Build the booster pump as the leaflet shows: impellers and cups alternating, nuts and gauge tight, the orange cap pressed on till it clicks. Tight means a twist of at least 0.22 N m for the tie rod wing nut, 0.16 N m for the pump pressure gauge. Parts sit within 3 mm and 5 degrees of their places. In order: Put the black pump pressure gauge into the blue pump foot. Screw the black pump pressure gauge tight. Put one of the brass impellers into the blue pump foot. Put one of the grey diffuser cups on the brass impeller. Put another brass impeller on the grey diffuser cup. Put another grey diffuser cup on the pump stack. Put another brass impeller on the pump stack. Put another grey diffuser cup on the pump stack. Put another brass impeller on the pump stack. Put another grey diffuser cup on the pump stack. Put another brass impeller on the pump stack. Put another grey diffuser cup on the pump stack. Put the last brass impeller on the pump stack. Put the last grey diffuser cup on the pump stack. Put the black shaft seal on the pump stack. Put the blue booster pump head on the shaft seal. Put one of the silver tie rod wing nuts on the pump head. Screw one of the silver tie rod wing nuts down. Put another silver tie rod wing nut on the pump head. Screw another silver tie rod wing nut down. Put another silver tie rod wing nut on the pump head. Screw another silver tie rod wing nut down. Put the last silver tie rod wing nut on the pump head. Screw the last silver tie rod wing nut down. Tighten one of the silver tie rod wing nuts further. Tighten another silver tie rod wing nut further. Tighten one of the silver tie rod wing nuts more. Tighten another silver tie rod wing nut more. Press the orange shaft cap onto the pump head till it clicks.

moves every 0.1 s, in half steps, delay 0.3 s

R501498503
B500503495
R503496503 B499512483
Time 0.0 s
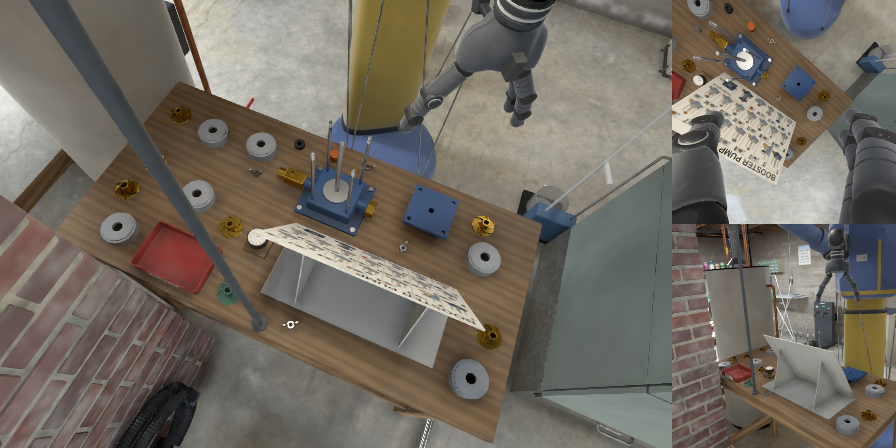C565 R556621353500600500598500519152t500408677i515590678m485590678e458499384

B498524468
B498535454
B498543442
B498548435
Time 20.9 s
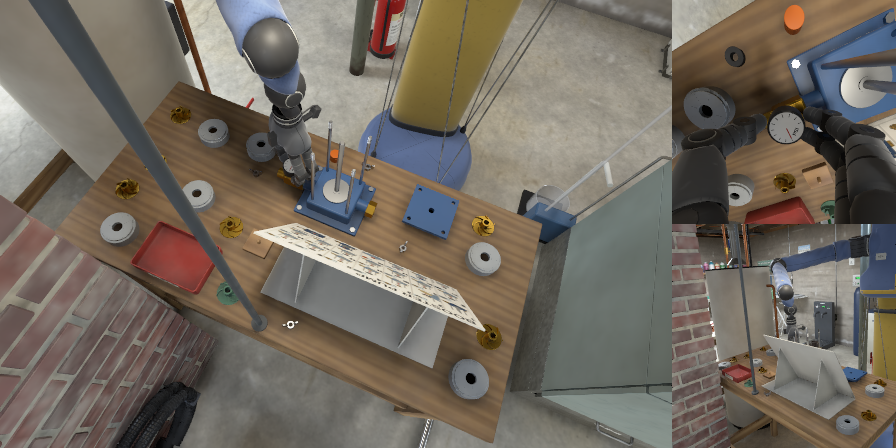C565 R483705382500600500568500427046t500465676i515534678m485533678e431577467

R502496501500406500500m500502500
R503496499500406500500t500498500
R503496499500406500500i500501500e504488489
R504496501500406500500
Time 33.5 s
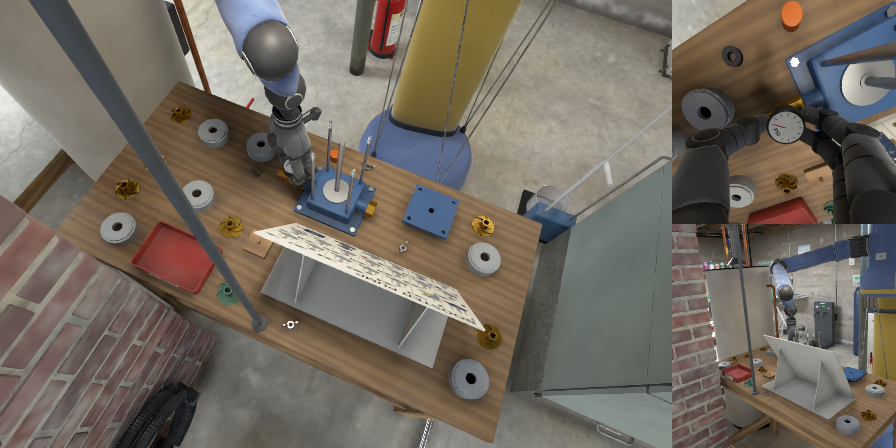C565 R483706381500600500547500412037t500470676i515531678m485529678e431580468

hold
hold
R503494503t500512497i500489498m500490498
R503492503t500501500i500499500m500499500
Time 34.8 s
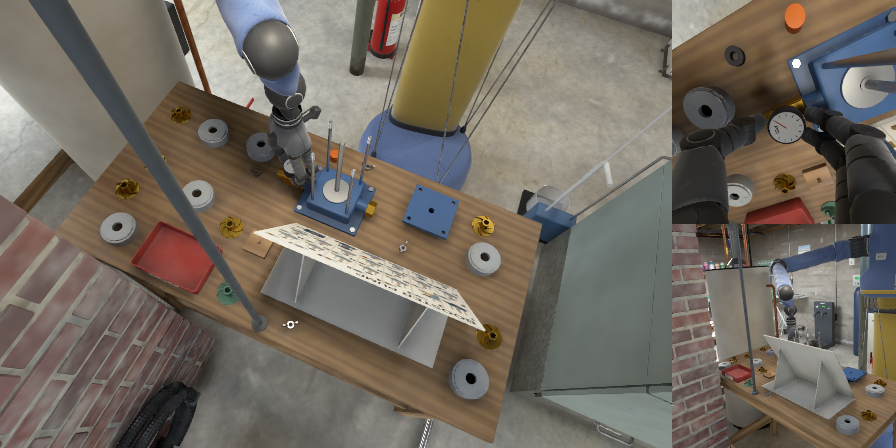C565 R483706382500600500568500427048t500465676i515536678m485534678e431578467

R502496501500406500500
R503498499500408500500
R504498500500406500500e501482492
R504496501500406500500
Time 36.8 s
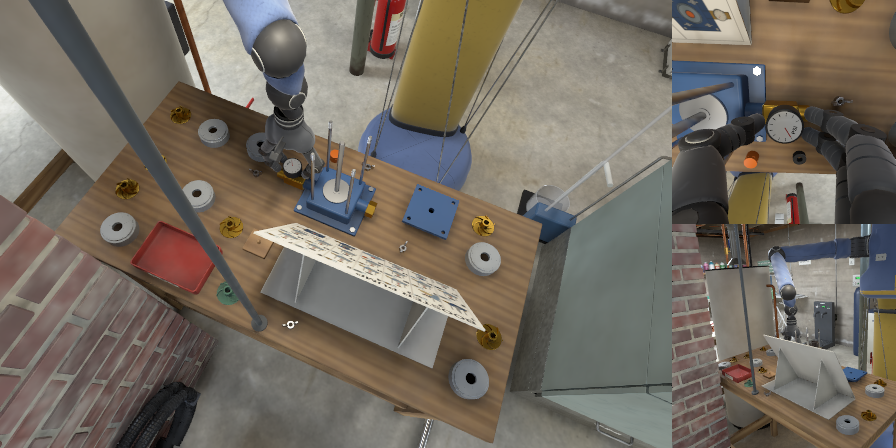C565 R484706381500600500406500533050t500463676i515536678m485535678e434559457

R502494501500478500500
hold
hold
R501498503500506500500t500502501i500497500m500496500
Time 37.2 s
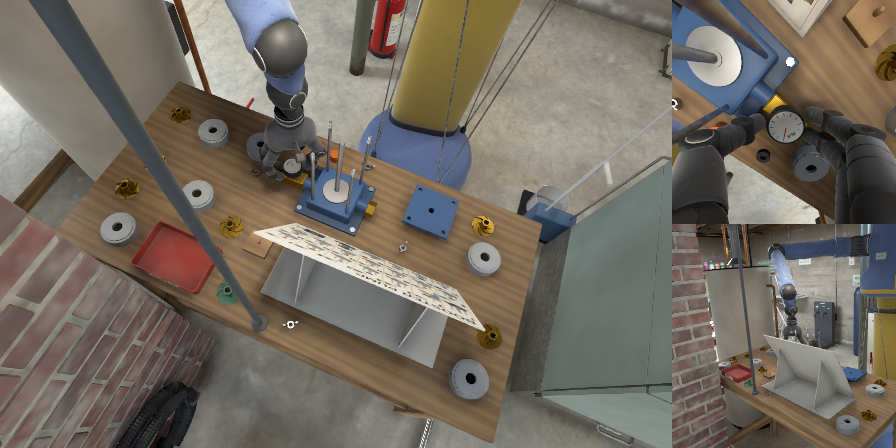C565 R484706381500600500404500472050t500463676i515536678m485535678e435555455

R504500501500512500500t500504501i500495500m500495500
R504500501500524500500t500504500m500495500
R502498501500542500500t500505500i500495500m500495500
R502496501500566500500t500501500i500499500m500499500
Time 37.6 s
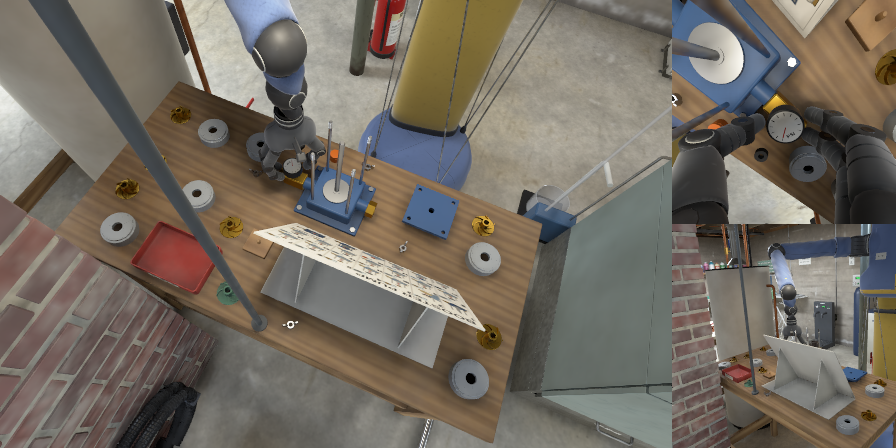C565 R484706381500600500404500472049t500464676i515535678m485535678e435555455

R504496501499586502500t500512497i500492498m500492498
R502496501499592502500t500523492i500484495m500484495e499520504
R500496500500594500500t500528489i500479493m500479493
R500496500500596500500t500526490i500481494m500481494
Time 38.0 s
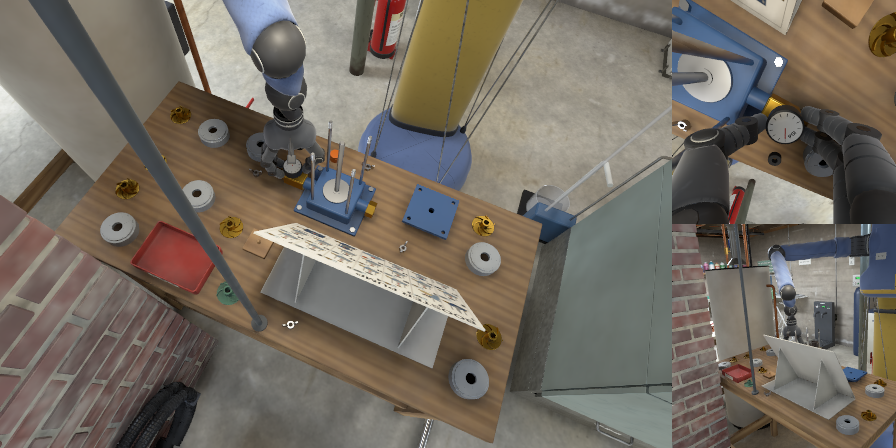C565 R484706381501600500400501504041t500467677i515531678m485531679e435557456

R500496500500596500500i500481494m500481494e497522507
R499496502500596500500t500525491i500481495
R497496501499594502500
R497496501499594502500t500524492i500482495m500482495e496518509
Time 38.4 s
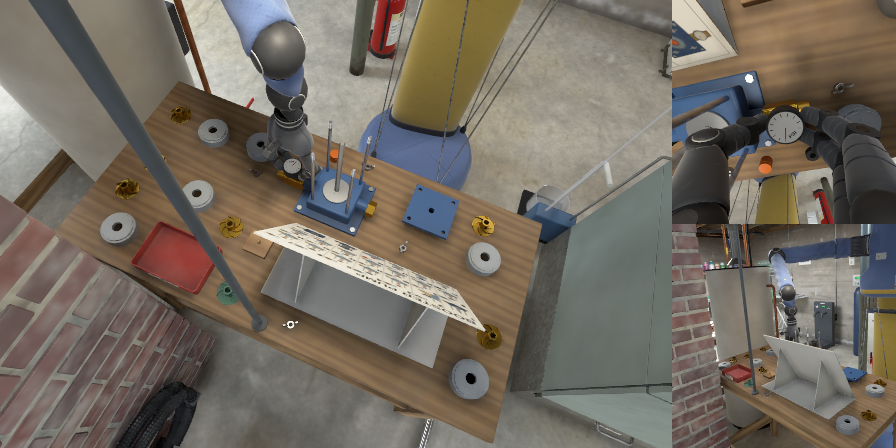C565 R484706381500600500427500569037t500470676i515530677m485529678e434562458

R497496501500594500500
R497496503500594500500
R497496503500594500500t500523492i500483495m500483495
R496496505500596500500t500522492m500484495e496514509
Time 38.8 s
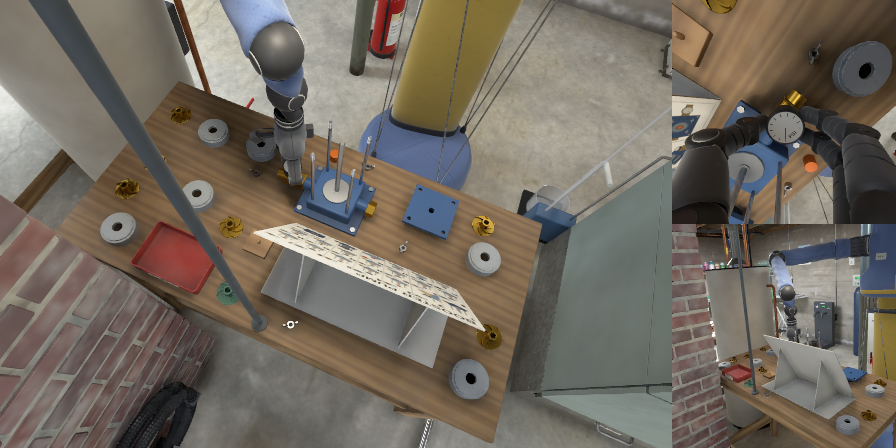C565 R484706381500600500492500600037t500469676i515530678m485529678e433566460

R498496506499596502500i500484495
R498496506501596503500
R498496506500596500500
R498496506500594500500e499516508
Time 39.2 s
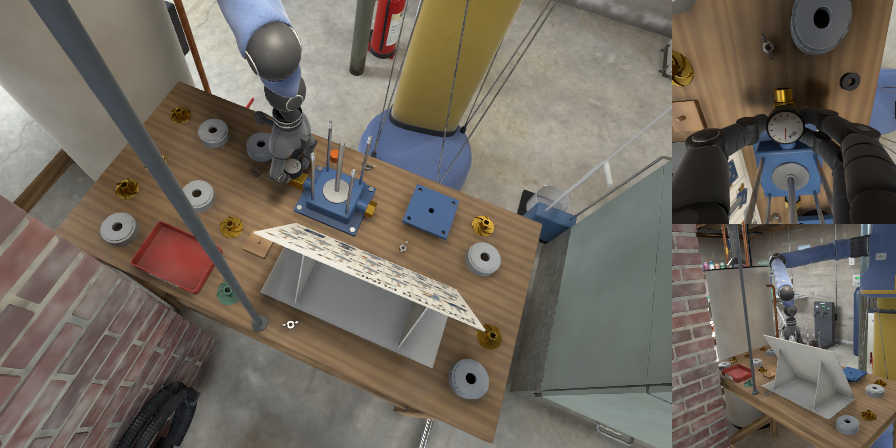C565 R484707381501600500560500580037t500469676i515530678m485529678e432570463

R497496507500594500500
R500496506500594500500
R500496506502596501500
R502496507502596501500i500482495m500482495e500514504
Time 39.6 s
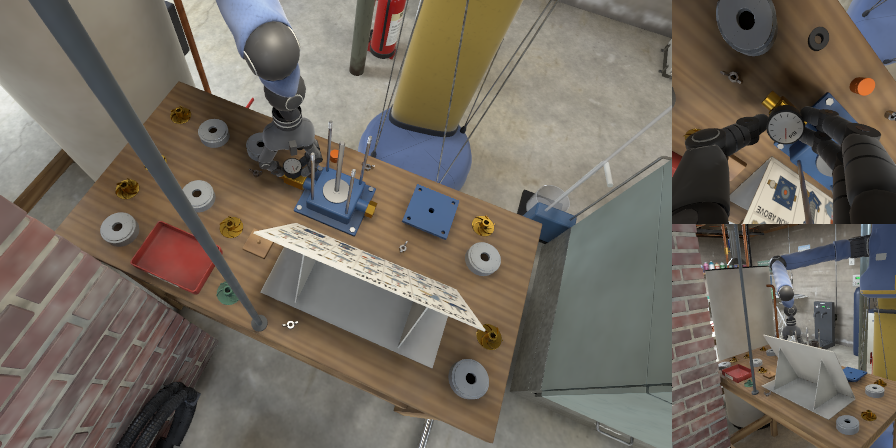C565 R483707381500600500598500519037t500470676i515530678m485529678e432574465

R502496507501594503500
R502496507501596503500
R502496507500592500500
R502496505500562500500e498506506
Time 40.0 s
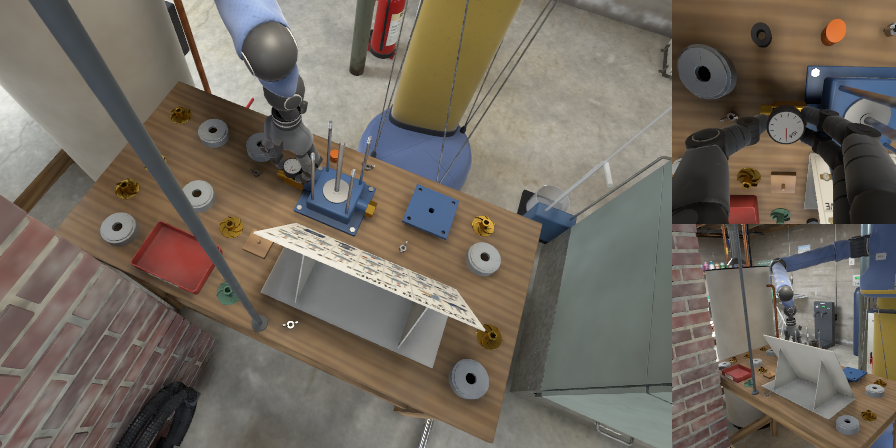C565 R483707381501600500586499449037t500470676i515530678m485529678e431577466

R500496504502524501500
hold
hold
R501494503t500513496i500489497m500489497
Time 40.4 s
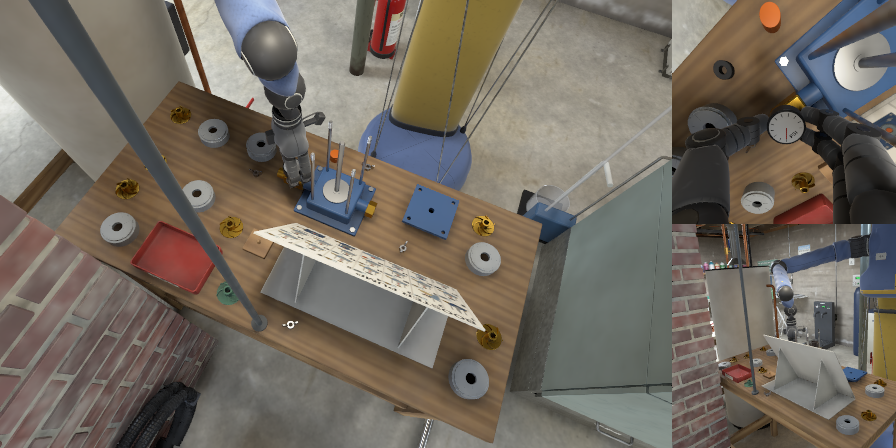C565 R483707381500600499539499408037t500470676i515531678m485529678e431580468

R501492503t500502500i500498500m500498500
R501492503500494500500t500499500i500501500m500501500
R501494503500484500500t500498500i500502500m500502500
R501494503499470502500t500497500i500503500m500503500
R504496501499454502500t500496500i500503500m500503500
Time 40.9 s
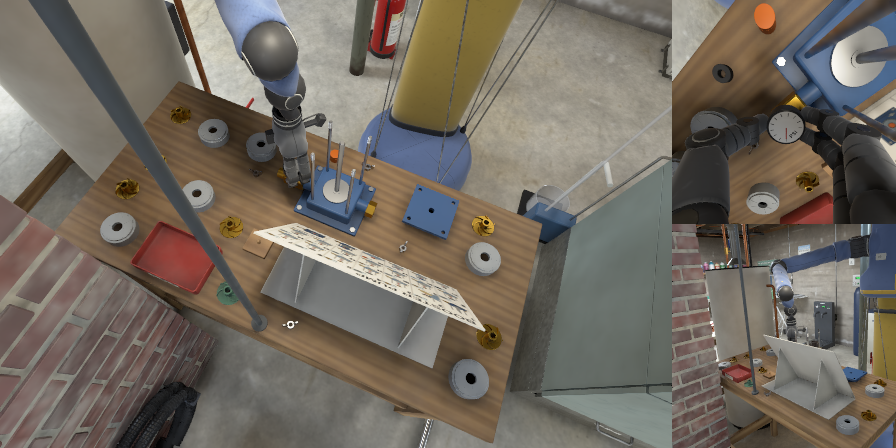C565 R483707381500600500537500407038t500469676i515531678m485530678e431580467

R504496501502432501500i500502499m500503499
R502496501502414501500i500501499e501484492
R500498500500408500500i500499500
R503498499500406500500t500499500m500501500
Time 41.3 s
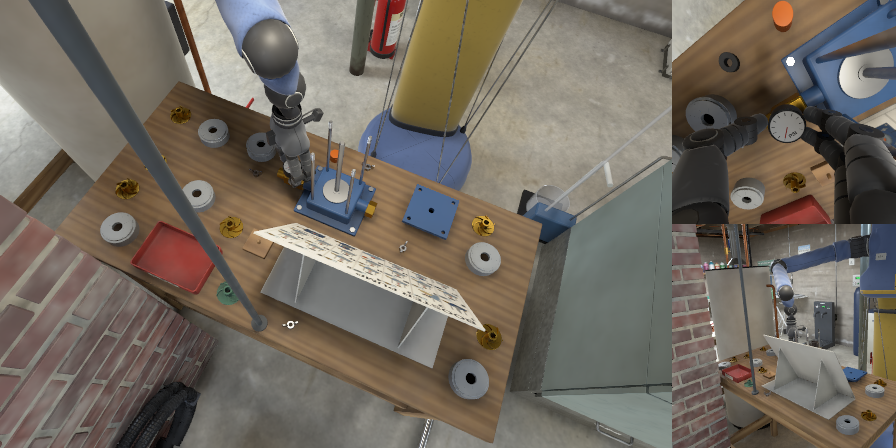C565 R483706382500600500562500422047t500465677i515536678m485534679e431579467

R502496501500404500500i500500501e501484492
R502496501500406500500t500499500
R504496501500406500500t500499500
R504496501500406500500
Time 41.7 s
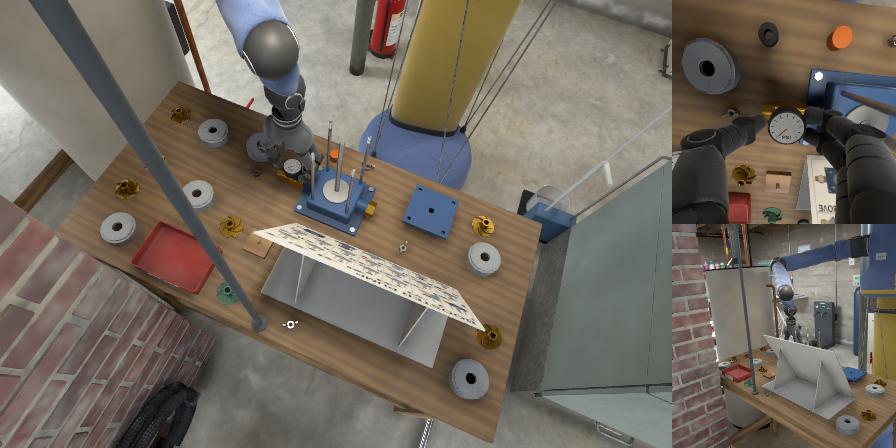C565 R483706381500600500596500473049t500464677i515535678m485536678e431576466

R503496499500406500500e501482492
R503496499500406500500
R504496500500406500500
R504496501500406500500e504486491
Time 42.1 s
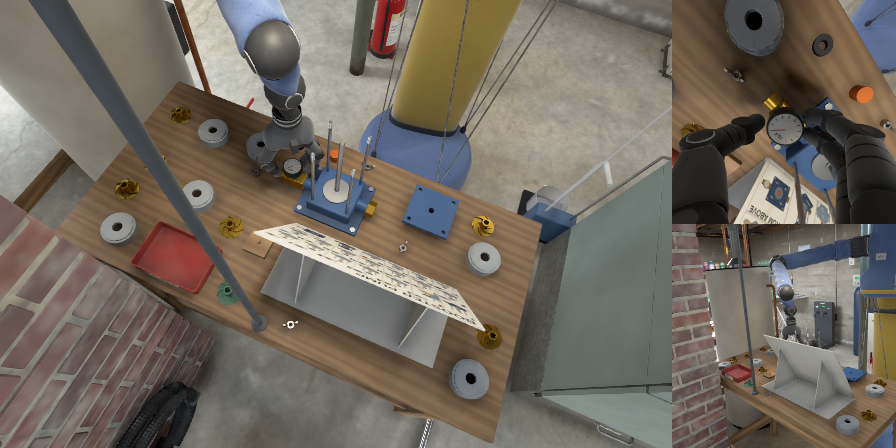C565 R483706381500600500590500543050t500463677i515536679m485536678e432573464

R503498503500406500500
R504496501498406499500
R504496501498406499500e504482489
R504496501499406502500
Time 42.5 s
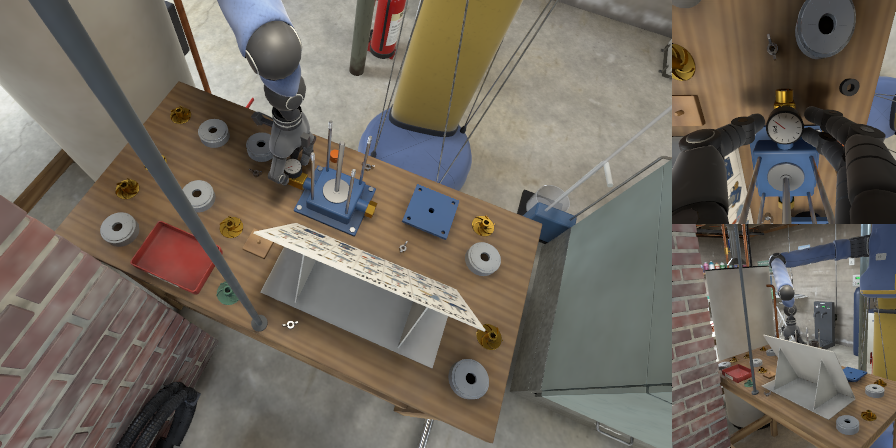C565 R483706381500600501539499592050t500463677i515536679m485536678e432569462

R504496501499406502500
R503498503500406500500
R504496501500406500500e504480491
R504496501500406500500
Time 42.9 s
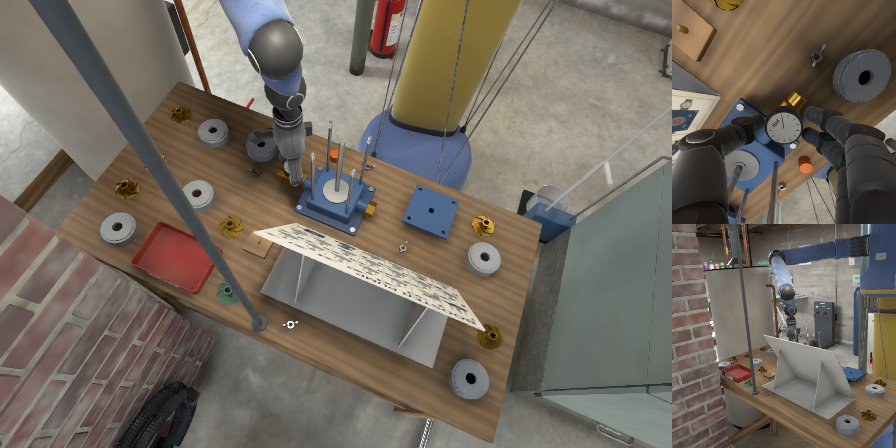C565 R484706381500600500468500595050t500463677i515536679m485536678e433564460

R503496503500406500500
R503496503500406500500e508482486
R503498503500406500500
R504496501500408500500
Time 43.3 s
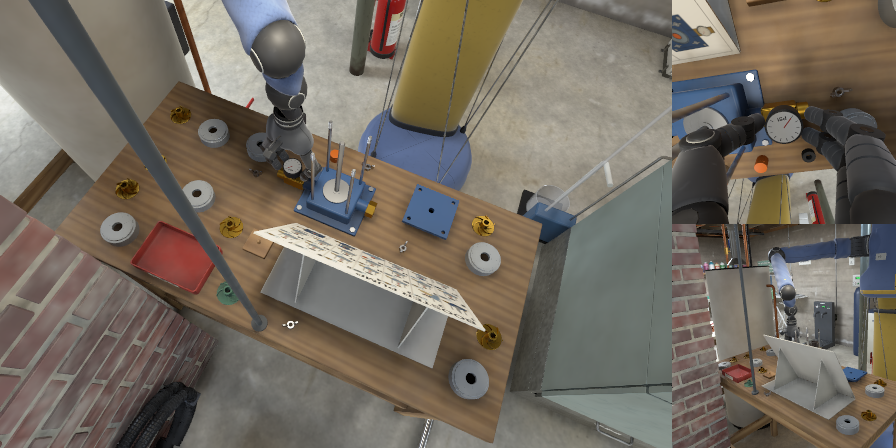C565 R484706381500600500413500549050t500463677i515536679m485536678e434560457

R503498503500438500500
hold
hold
hold
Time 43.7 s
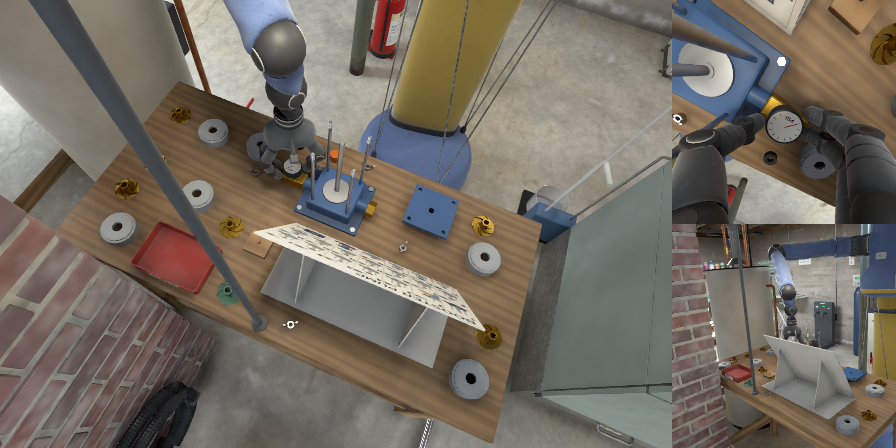C565 R484706381500600500403500474050t500463677i515536679m485536678e435555455

R504498501500504500500t500505500i500494499m500496500
R504500501500510500500
R504498501500524500500t500505500i500494500m500496500
R502496501500542500500t500505500i500500501m500496500
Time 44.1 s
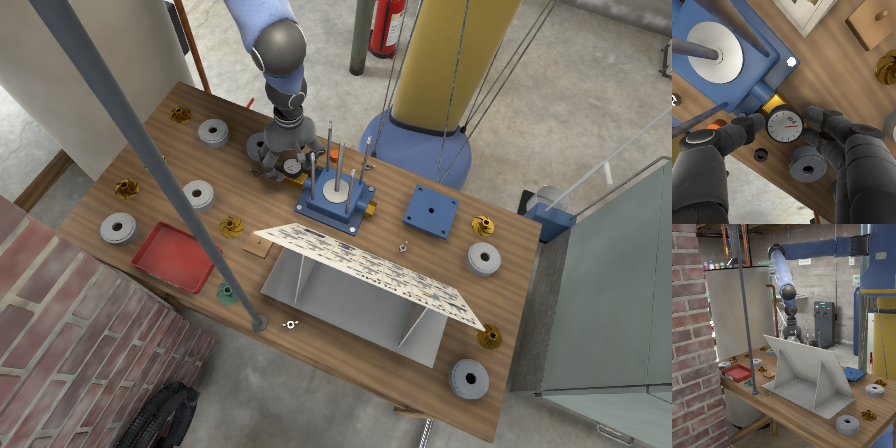C565 R484706381500600500404500470050t500463677i515536679m485536678e435555455

R502498501500566500500t500499500i500501500m500496500
R502498501500586500500t500505499i500495499m500497500
R502496501500594500500t500516495i500486496m500490497e498522506
R500498500500594500500t500527490i500479494m500482494
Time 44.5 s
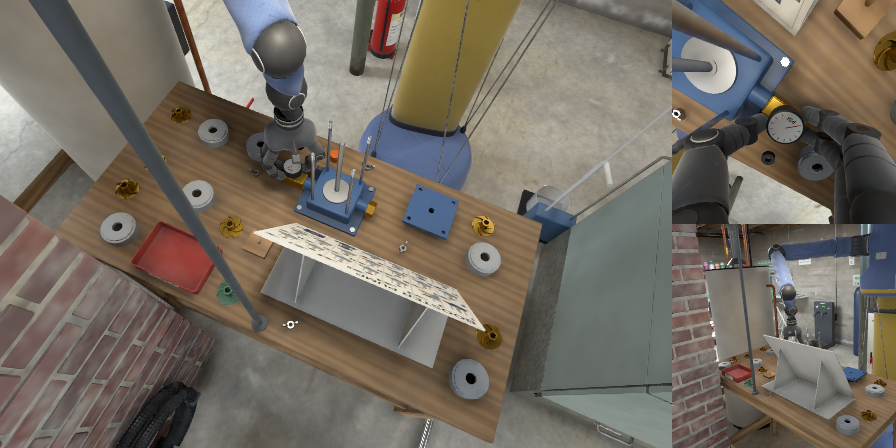C565 R484706381501600500400501496041t500468677i515532679m485531678e434558456

R500498500499596502500t500529489i500479493m500481494
R500496500499596502500
R497496501500594500500t500526490i500480494m500483495e496518509
R497496501500596500500t500525491i500481494
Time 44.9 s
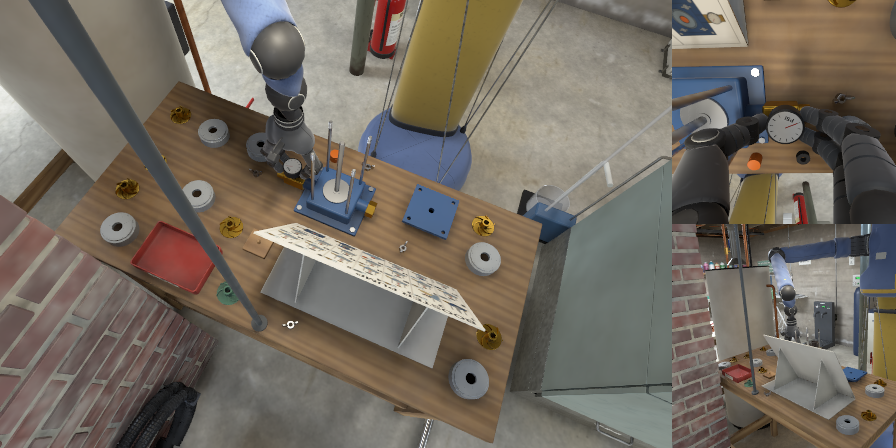C565 R484707381501600500416501554038t500469676i515530678m485529677e434561458

R506496502500462500500m500482495
Ri500486495m500480494
hold
hold
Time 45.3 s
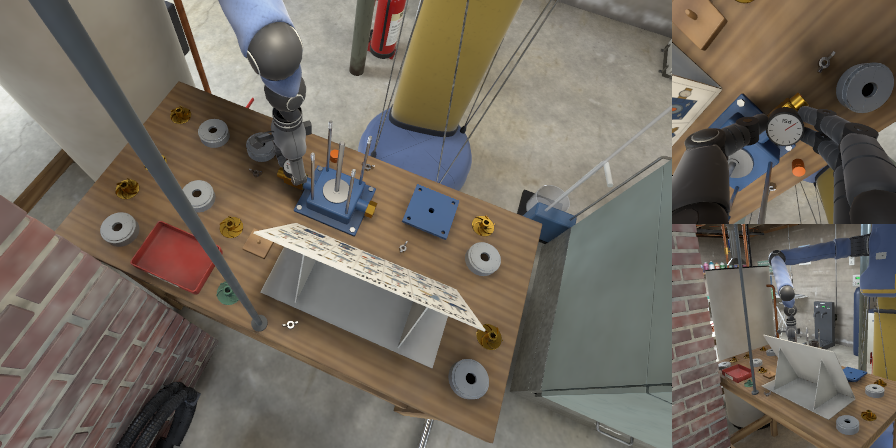C565 R483707380500600500473500596036t500470676i515526677m485531678e433565460

hold
R512496509500502500500
R515496512502504501500t500523492i500487496m500481495
R515494512502504501500i500486495m500483495
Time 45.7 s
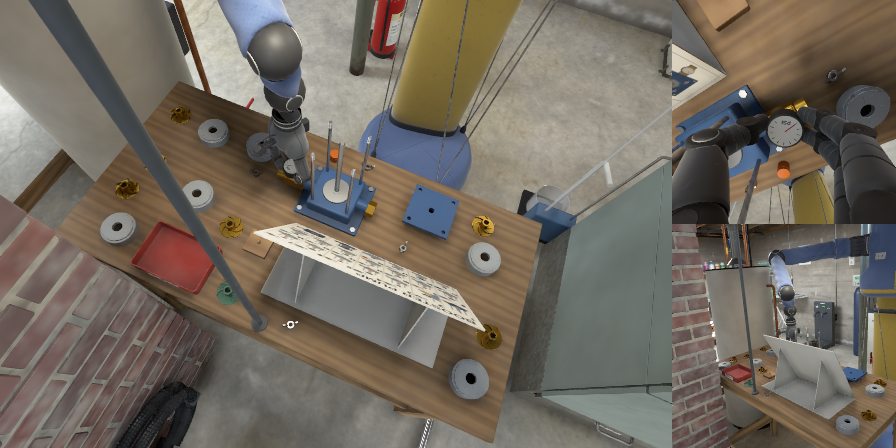C565 R483707380500600500443500582036t500470676i515526677m485531678e433564460

R515494512500504500500
R515496512500504500500t500522492
hold
hold
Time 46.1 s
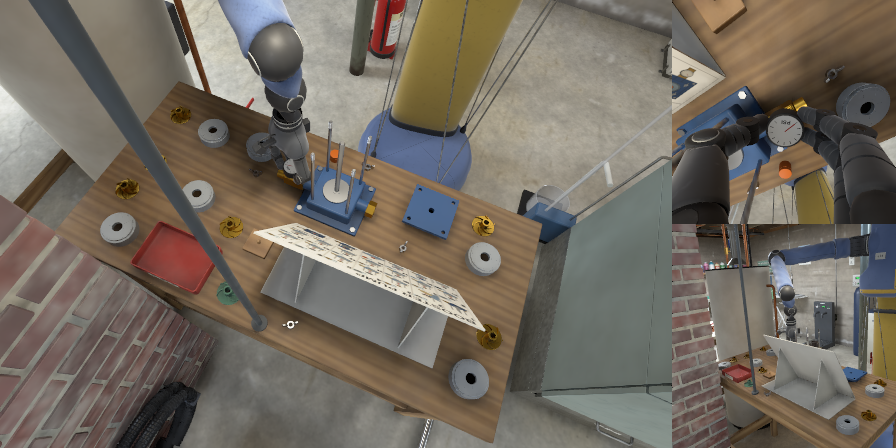C565 R483707380500600500446500584036t500469676i515526678m485531678e433564459

R515496510503502499500
R515496512503508499500
R515496512501510498500
R515496512501508498500
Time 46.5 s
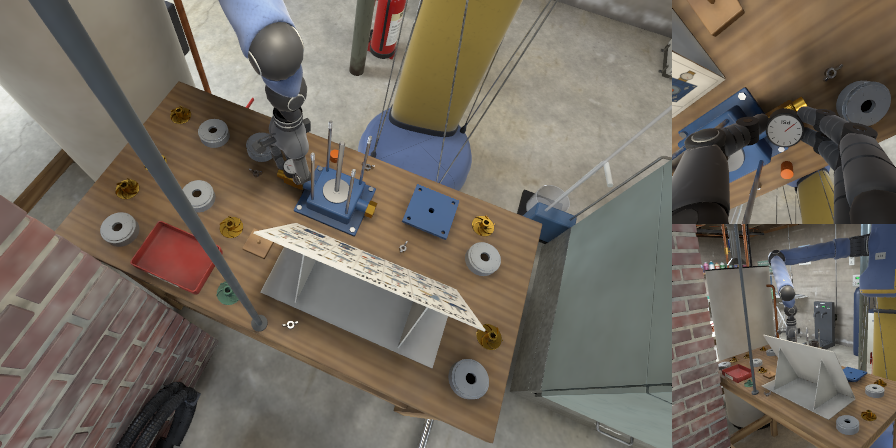C565 R483707380499600499448500585036t500469676i515526678m485531678e433564460

R515496512502510501500
R515496510502510501500
hold
hold
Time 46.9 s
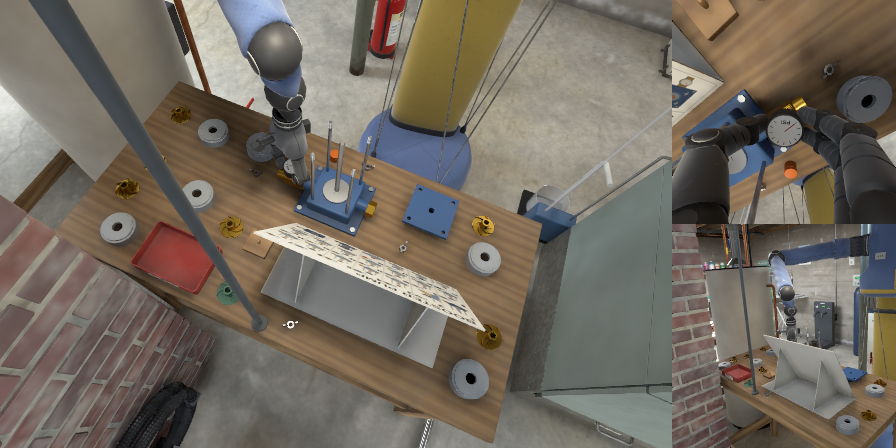C565 R483707380500600499453500588036t500469676i515526677m485531678e433565460

R503496503500500500500
hold
R503496503
hold
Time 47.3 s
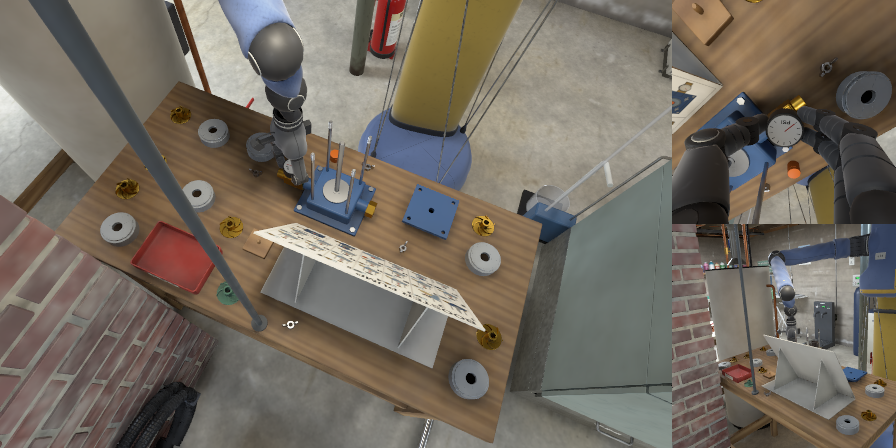C565 R483707380499600500457500591036t500469676i515526677m485531678e433565460

R502498501
hold
hold
hold
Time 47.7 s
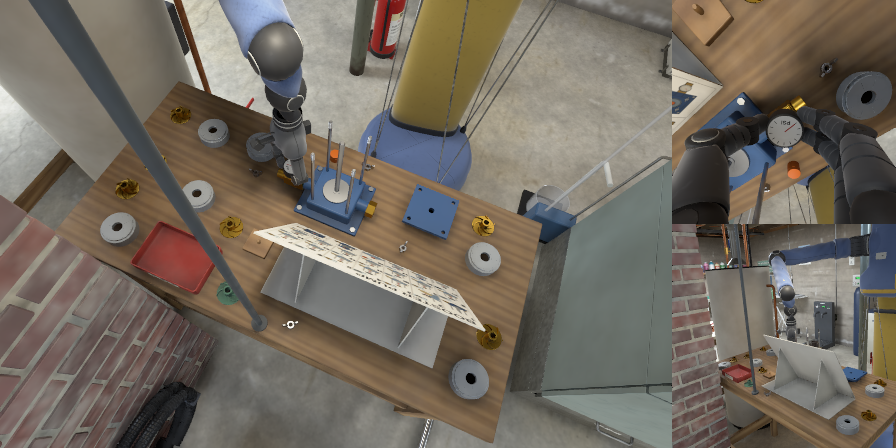C565 R483707380499600499457500591036t500469676i515526677m485531678e433565460

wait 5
Rt500513497i500492498m500490498
Rt500501500i500499500m500499500
Rt500499500i500501500m500501500
Rt500498500i500503500m500502500
Rt500497500i500504500m500503500
Rt500497500i500504500m500504500
Rm500502500
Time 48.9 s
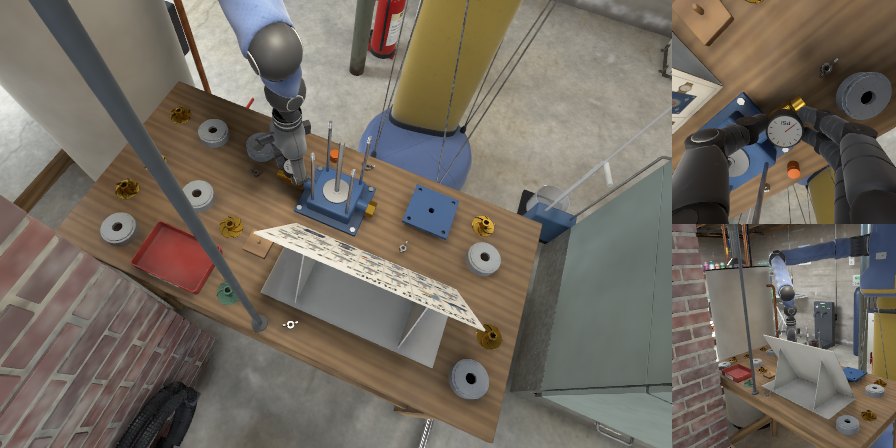C565 R483707380499600500457500590039t500468677i515527678m485533678e433565460

Rt500498500i500504500m500499500
Ri500504500m500499500
hold
R506492502i500502500
R512482507501500498500
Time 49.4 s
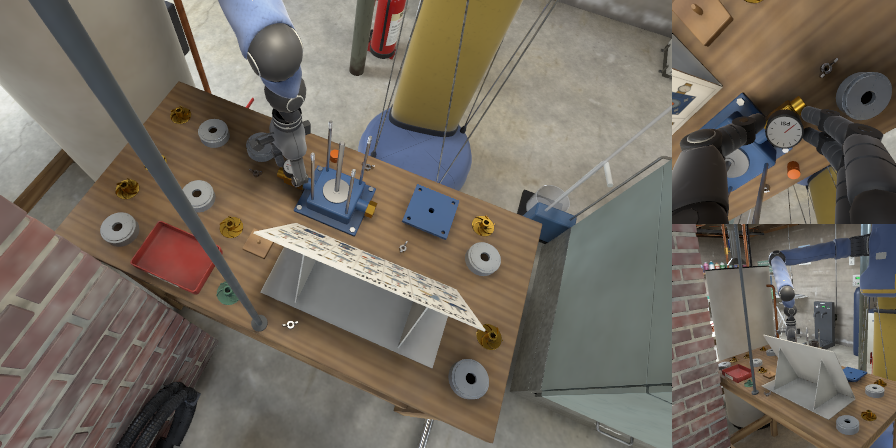C565 R483707380499600500457500591048t500464677i515534678m485535678e433565460

R515470510
R510458508
R505456504
R501466503m500501500
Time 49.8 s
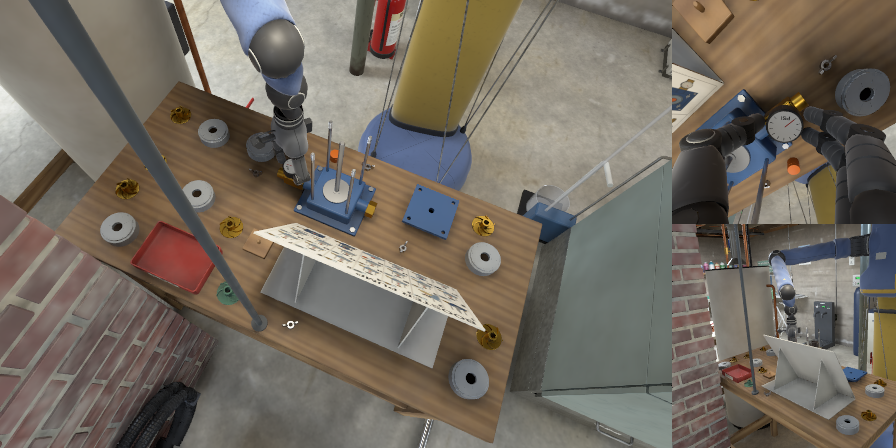C565 R484705381500600500458500591049t500463677i515535678m485535678e433565460

R502478501
hold
hold
hold
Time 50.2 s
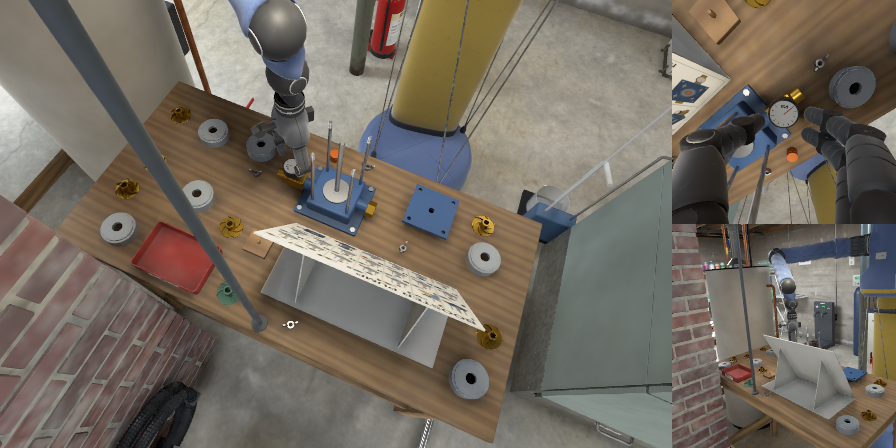C565 R485697382500600500457500591049t500463677i515535678m485536678e431562462

hold
R504486501t500508500i500493500m500493500
R504472501t500512500i500488500m500488500
R504450501t500507500m500489500
R503430503t500507498i500495499m500495499e495468509
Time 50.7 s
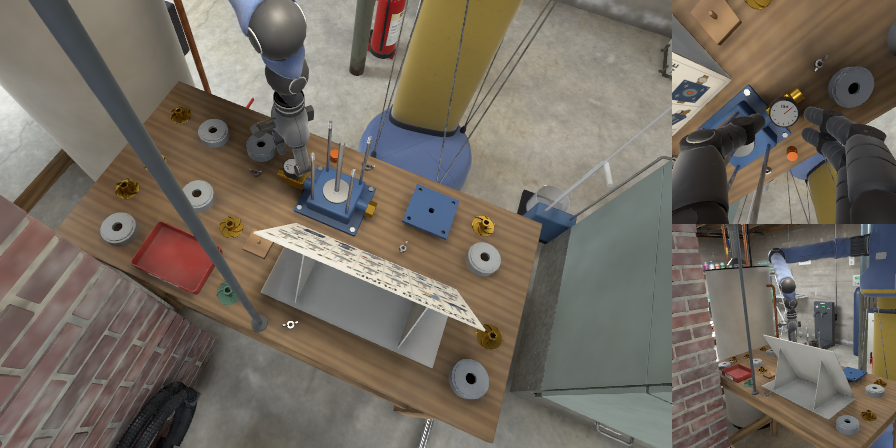C565 R485697381500600500457500591050t500463677i515535678m485536678e431561462

R501410503t500502500i500498500m500498500
R502398501t500507498i500495499m500495499
R504394501t500514496i500489497m500489497
R502392501t500502500i500499500m500499500e498446512
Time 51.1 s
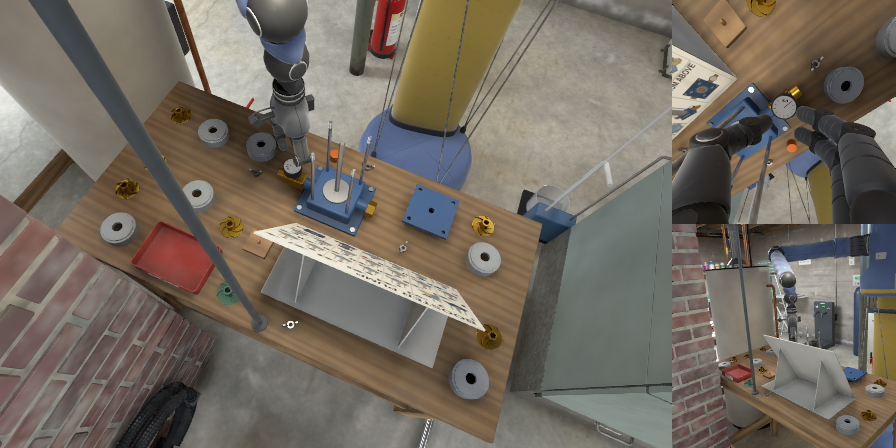C565 R485687381500600500457500591028t500474676i515525678m485525678e430556464

R504406501t500494502i500504501m500503501e502434505
R504422501t500491503i500506502e510430497
R504444501m500503501e507442498
R502464501e504466500
